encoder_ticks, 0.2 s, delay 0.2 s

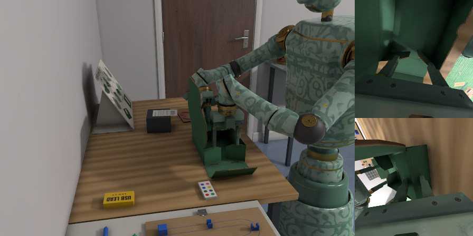R joints 52 42 -53 99 110 -79 64, 484 -115 77, 3 66 -75, -2 -75 -66, 31. L joints 62 21 -58 95 108 -136 19, 486 96 83, 1 -1 -100, -100 4 -1, 75. Torso joints 305. Base. Camera 844 1050 595, -17 -91 -38, -98 20 -3
2637,2529,1446,3175,3303,1149,2772,31,2758,2283,1384,3134,3271,501,2263,75,305,0,0,2048

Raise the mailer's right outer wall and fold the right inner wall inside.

2749,2469,1319,3231,3134,995,3053,31,2741,2279,1389,3122,3247,510,2245,76,305,0,0,2048
